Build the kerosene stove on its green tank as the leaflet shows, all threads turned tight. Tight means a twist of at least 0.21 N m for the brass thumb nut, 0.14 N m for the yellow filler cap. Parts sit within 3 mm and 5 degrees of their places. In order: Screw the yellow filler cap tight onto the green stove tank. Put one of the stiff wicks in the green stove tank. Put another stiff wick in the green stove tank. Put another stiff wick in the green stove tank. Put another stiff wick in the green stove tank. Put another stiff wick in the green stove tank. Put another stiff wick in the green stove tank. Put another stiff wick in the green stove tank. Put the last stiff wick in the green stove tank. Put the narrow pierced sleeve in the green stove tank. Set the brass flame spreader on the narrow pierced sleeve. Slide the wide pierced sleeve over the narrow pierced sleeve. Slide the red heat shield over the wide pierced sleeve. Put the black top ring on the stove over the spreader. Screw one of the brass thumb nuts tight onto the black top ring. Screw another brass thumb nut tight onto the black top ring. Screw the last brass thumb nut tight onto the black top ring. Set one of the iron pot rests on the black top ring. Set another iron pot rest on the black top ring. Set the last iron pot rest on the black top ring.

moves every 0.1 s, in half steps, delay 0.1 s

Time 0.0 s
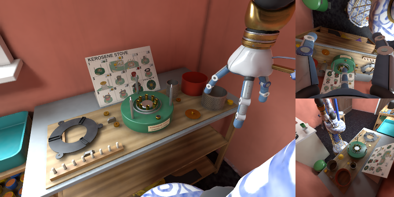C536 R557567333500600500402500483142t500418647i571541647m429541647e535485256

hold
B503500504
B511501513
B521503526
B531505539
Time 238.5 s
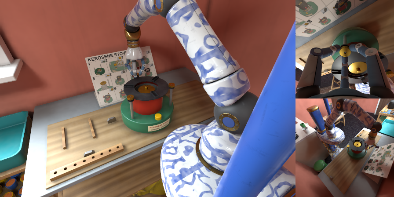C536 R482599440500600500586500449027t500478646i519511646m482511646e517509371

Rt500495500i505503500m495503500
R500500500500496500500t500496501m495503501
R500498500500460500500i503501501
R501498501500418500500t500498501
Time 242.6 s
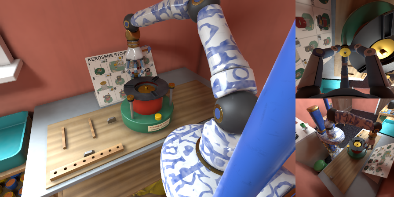C536 R482598440499600499497499400022t500481647i517510646m484509646e545516391

R501498499500612500500
R500498497500612500500
R500498497500612500500
R500498497500612500500
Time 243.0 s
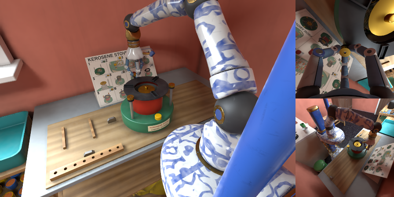C536 R482599440499600499427499432022t500481647i517510646m484509646e541513387

R500498497500612500500
R499498499500612500500
R499498499500612500500e484494488
R499498499500612500500
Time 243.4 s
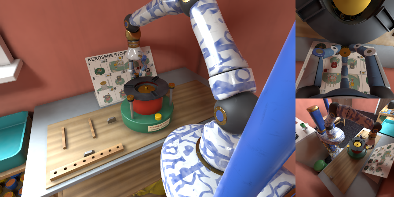C536 R482599440499600500400499504022t500481647i517510646m484509646e537511384

R499498499500612500500
R497498497500612500500
R497498497500612500500
R499498499500612500500
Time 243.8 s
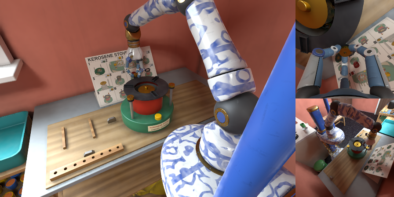C536 R482599440500600500434500575022t500481647i517510646m484509646e533510381

R497498500500610500500
R497498500501612501500
R497498500501612501500
R497498500500610500500
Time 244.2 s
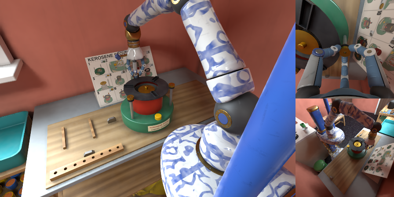C536 R482599440500600500508500600022t500481647i517510646m484509646e529509378

R497498500500612500500
R499498501500612500500
R499498501500610500500
R499498501500610500500
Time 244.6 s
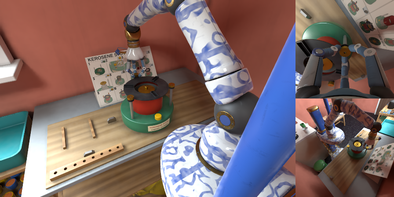C536 R482599440500600500570500571022t500481646i517510646m484509646e524508375

R499498501501610499500
R500498500501612499500t500509497i490493495m510494495
R500498500500612500500t500503499i496497498m504498498
R500498500501608501500t500499500i500501500m499500500
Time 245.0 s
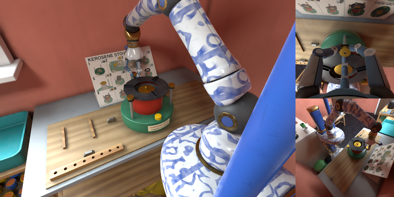C536 R482599440500600500599500490022t500481647i517510646m484509646e520509372

R501498501500572500500i501501500m499501500
Rt500498500i501501500m498501500
Rt500498500i501501500m498501500
Rt500495500i504503500m495502500
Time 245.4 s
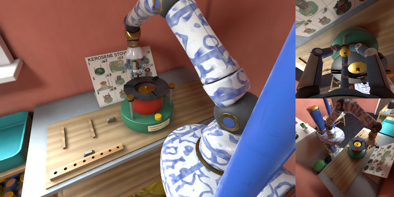C536 R482599440500600500587500450027t500479647i519511647m482511647e517509371

Rt500493500i505503500m494503500
R500500500500492500500e509498502
R500500500500452500500i503502500
R500498500500410500500
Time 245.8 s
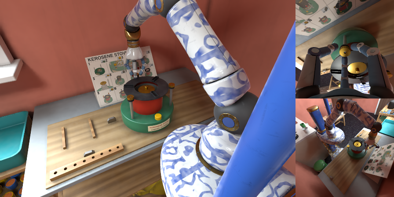C536 R482599440500600500588500452038t500472647i523513647m477513647e518509371

R500498500500386500500
R500500500500382500500
R500500500500382500500
R500500500500380500500
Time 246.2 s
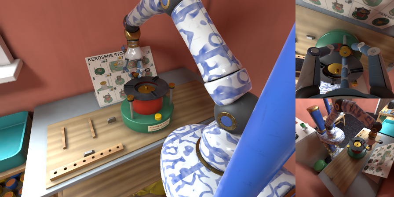C536 R482599440500600500594500533041t500471647i525514647m475514647e521509373

R501500499500380500500
R503500500500380500500
R501498501500380500500
R500498500499380501500
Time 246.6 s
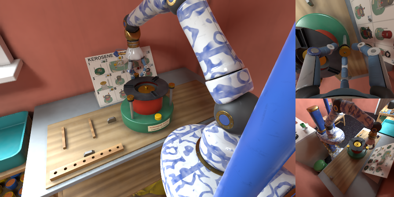C536 R482599440500600501537499593041t500471647i525514647m475514647e526508376

R500500500499380501500e526504519
R500500500500382500500
R500500500500382500500
R500500500500380500500
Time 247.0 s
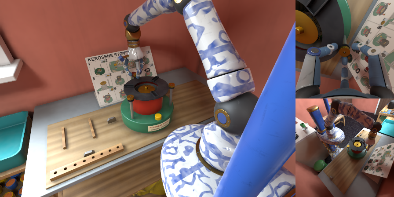C536 R482598440499600500454499589041t500471647i525514647m475514647e531509379

R500500500500380500500
R500500500500380500500
R500500500500382500500
R500500500500380500500e525512520
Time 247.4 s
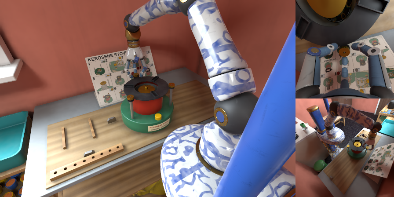C536 R482598440499600500403499522041t500471647i525514647m475514647e535510382

R500500500500380500500
R500498500500382500500
R500500500500382500500
R500500500501380499500
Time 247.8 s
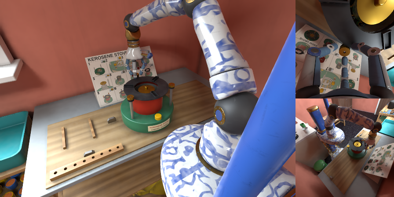C536 R482598440499600499419499441041t500471647i525514647m475514647e539512386

R500500500500382500500
R501500499500382500500t500504500i497498500m503499500
R501500499500380500500t500510500i493496500m508496500e525518520
R500500500500388500500t500505500i496498500m503498500
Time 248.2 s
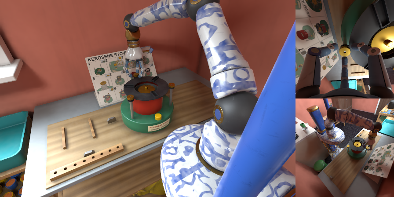C536 R482598440499600499491499400038t500473647i524514647m476514647e543515389

R500500500500428500500t500505498i493496498m506496498
Rt500508496i489494495m511494495
R500498500500496500500t500512495i485491493m515491493
R500498500m512493495
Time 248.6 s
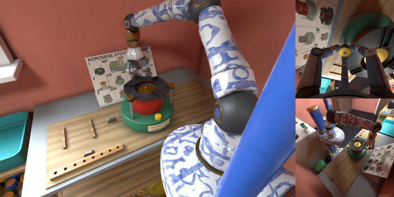C536 R482599440499600499534500406024t500479646i517510646m483509645e546518392

Rt500507498i492495497m507496498
Rm507496497
hold
R500498500500526500500
R500498500500572500500
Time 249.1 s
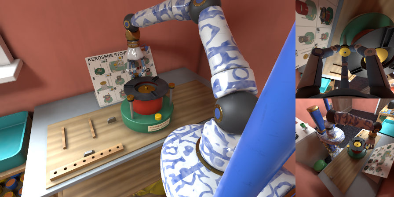C536 R482598440499600499532500405023t500480646i518510646m484509646e546518392

R500500500500606500500
R500500500500618500500i490495495m507495496
R501498499500620500500t500509496i489494494m508494495
R501498499500618500500t500510496i487494494m510493495
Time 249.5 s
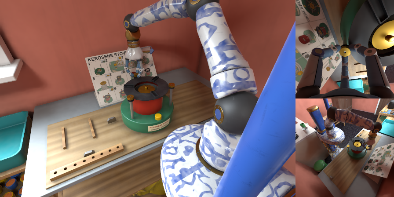C536 R482598440499600499460499408023t500480646i518509646m484510645e543515389

R500498500500618500500
R499498499500620500500t500510495m511493494
R499498499500620500500i488493494
R499498499500620500500
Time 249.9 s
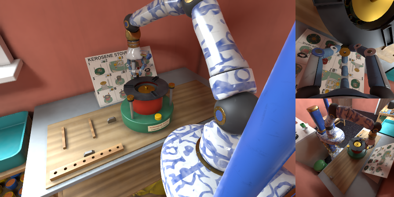C536 R482599440499600500405499470023t500480646i517510646m484509645e538512385

R499498499500618500500
R499498499500620500500e484494488
R499498499500620500500
R499498499500620500500
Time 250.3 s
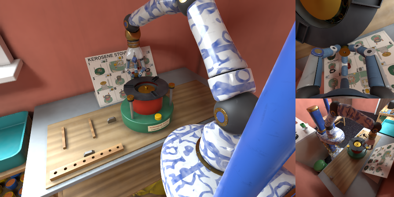C536 R482599440499600500410500543023t500480646i517509646m484509645e534510382

R499498499500618500500
R499498499500620500500
R499498499500620500500
R499498499501618501500
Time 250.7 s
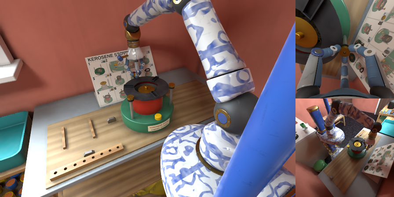C536 R482599440500600500484500599023t500480646i517509646m483509645e530509379

R499498499501618501500
R499498499500620500500
R499498499500620500500
R500498500500620500500
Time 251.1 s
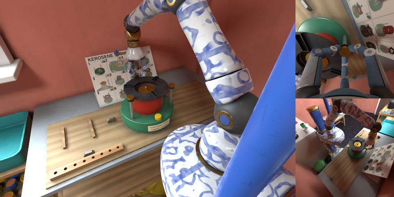C536 R482599440500600500564500577022t500480646i517510646m483509645e525508375

R500498500500620500500
R500498500500618500500
R500498500500620500500t500505498i494497497m506496497
R499498499500620500500t500499500i499500500m500499500
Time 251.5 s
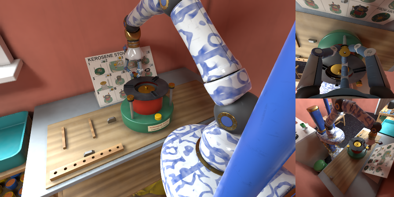C536 R482599440500600500600500502023t500480646i517510646m484510645e521509373

R500498500500594500500i501500500m499500500
R500498500500548500500t500498500i501501500m498501500
Rt500498500i501501500m498501500
Rt500497500i501502500m497501500
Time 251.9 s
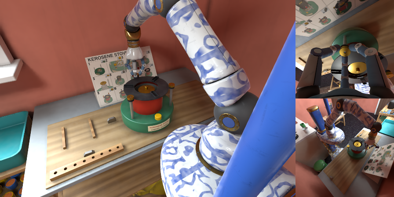C536 R482599440500600500587500450027t500479646i519510646m482511646e517509371

Rt500495500i505504499m495503500
Rt500495501i505503500
R500500500500474500500m496502500
R500500500500428500500m497501501
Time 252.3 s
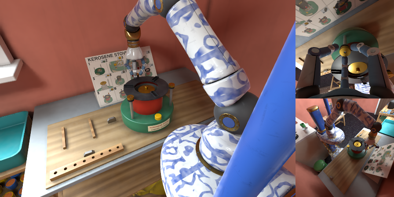C536 R482599440500600500587500452037t500473646i523513646m478513646e517509371

R501498501501394499500t500499500e525496514
R501498501500382500500
R500500500500382500500i500501500
R500500500500382500500
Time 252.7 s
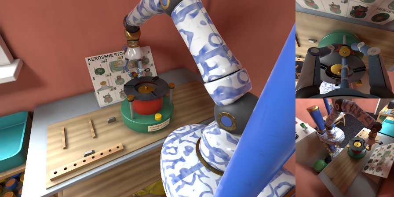C536 R482598440500600500597500523040t500472647i524514646m475514647e521509373

R500500500500382500500
R501498499500380500500
R500500500500380500500
R500500500500382500500
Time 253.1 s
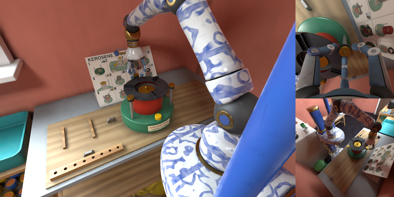C536 R482598440500600501546499589040t500472647i524514646m475514647e525508375

R500500500499380499500
R501498499499380499500
R500500500499382501500
R500500500499380501500
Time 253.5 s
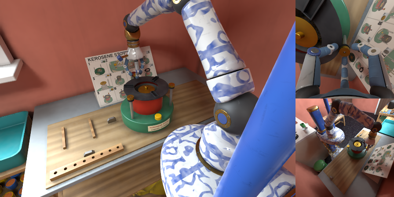C536 R482598440500600500463500593040t500472647i524514646m475514647e529509378

R500500500500380500500e525508520
R500498500500380500500
R500500500500382500500
R500500500500380500500
